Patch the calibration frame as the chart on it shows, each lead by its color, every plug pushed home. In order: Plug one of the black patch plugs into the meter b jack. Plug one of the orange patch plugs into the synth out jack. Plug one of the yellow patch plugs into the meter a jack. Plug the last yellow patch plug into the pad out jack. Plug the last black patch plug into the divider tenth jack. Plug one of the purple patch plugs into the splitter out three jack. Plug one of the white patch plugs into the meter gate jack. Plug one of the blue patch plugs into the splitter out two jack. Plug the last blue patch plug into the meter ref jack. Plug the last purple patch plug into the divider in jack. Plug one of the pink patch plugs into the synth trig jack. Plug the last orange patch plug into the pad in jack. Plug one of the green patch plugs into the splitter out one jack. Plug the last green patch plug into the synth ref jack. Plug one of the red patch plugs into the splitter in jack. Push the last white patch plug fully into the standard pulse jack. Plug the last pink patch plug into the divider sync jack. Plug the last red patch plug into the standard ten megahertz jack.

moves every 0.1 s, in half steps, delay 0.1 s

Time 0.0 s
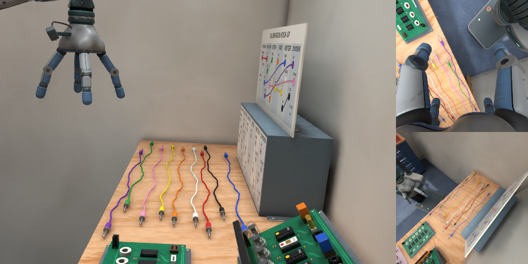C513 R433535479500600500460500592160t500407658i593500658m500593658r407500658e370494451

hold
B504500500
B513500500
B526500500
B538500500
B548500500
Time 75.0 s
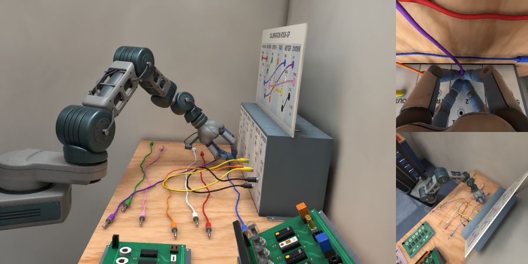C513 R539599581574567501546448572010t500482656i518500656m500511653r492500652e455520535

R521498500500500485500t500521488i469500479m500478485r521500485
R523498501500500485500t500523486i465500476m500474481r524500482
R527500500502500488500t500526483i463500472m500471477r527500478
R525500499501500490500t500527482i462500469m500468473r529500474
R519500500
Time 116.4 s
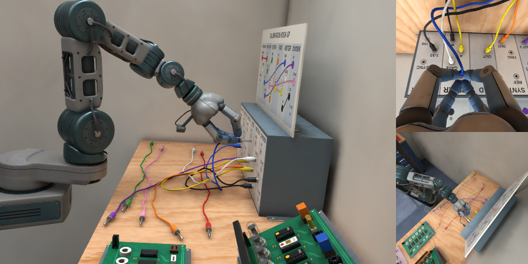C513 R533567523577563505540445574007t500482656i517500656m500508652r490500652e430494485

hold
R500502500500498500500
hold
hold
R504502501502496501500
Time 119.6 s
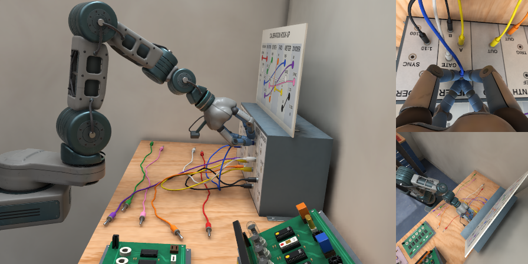C513 R543568523580559509533442575005t500483655i516500656m500507651r491500651e437494488

Re493500536
Re496500534
Re495500536
Re495500538
Re497500539
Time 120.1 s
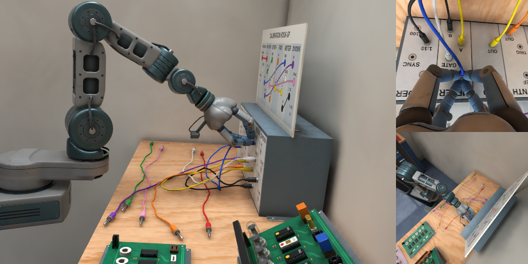C513 R544568523581559509533442575005t500483655i516500656m500507651r491500651e433494496

Re498500539
R518500501e500500540
Re501500538
Re503502539
Re503502537
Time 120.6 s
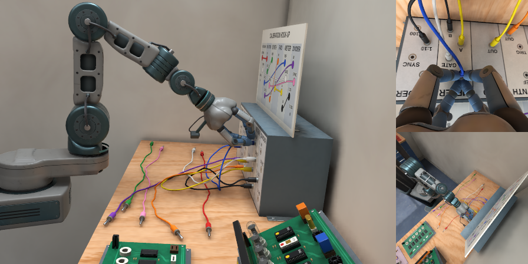C513 R544568523581558509533442574005t500483655i516500656m500507651r491500651e430494505

Re505500537
Re506500535
Re507502533
Re507502531
Re508502530
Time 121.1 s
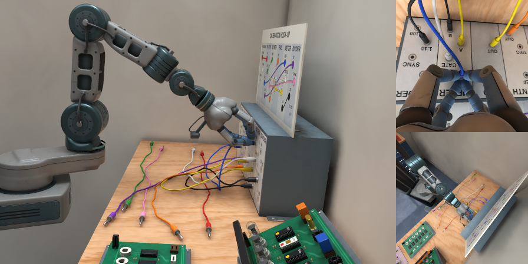C513 R544568523581558509533442574005t500483655i516500656m500507651r491500651e429494514

R516500501e509504526
Re509504524
Re508506521
Re507508519
hold
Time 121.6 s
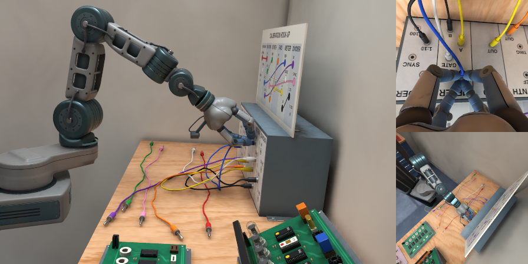C513 R544568523581558510533442574005t500483655i516500656m500507651r491500651e429495521

Re506512514
hold
Re503516511
R515500500t500525484i462500470m500473478r527500478
R508500500t500516491i474500482m500485489r516500489
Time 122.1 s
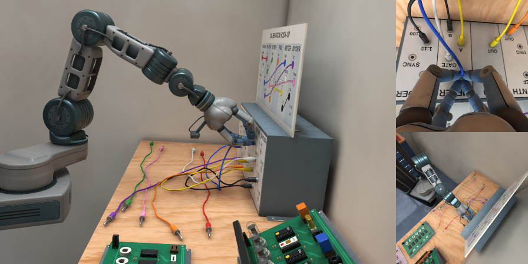C513 R544568523581558510533442574005t500483655i516500656m500507651r491500651e428497524

R504500501t500501499i496500496m500506501r496500501
R500500500t500492503i509500502m500518506r484500506
R494500500t500491503i510500502m500517506r484500506
R479496500500500500500t500492502i510500502
R465488498i506500501m500507502r490500503
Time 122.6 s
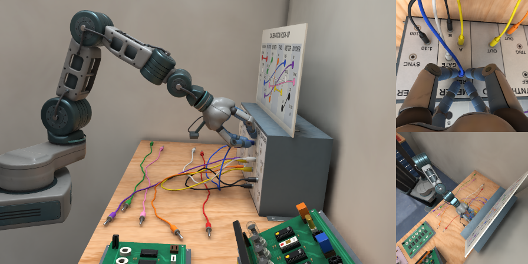C513 R543567523581557509532441574029t500474657i524500657m500522656r480500656e427497525

R449480497t500499500i501500500m500503501
R433476494499500502500t500501500m500501500r499500500
R417476489499502502500t500502500i498500500
R405478483499508504500
R394480478501516504500
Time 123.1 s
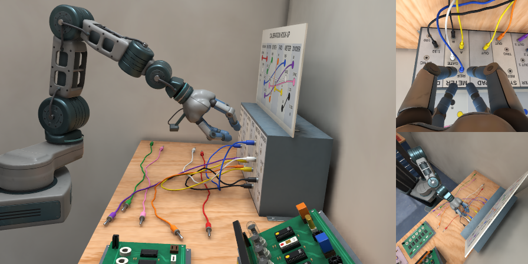C513 R526562521581558508534442574034t500473658i527500658m500526657r473500657e412494527

R392486471500526506500
R395494466500536506500e392502519
R403502462500542508500
R411506462500546506500
R428512461500548506500
